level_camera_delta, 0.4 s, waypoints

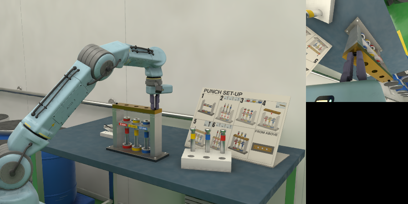R 2 272 1366, 0 100 1, -91 0 -42, 8. Base. Camera 497, 0 18 98, 100 0 0

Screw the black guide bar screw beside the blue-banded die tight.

R500500503499596500492 B500500500
